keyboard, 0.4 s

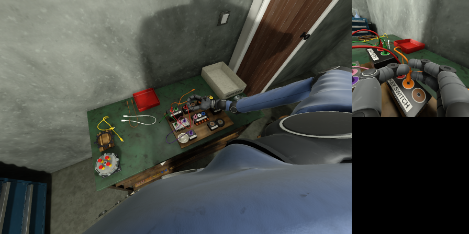R 87 830 646, -92 26 28, 29 -2 96, 0, tips 0 -13 159, 15 4 161, -15 12 161. Base. Head -24 58. Camera 1744, 0 85 53, 100 0 0

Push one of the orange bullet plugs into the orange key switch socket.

> d6 f2 s2
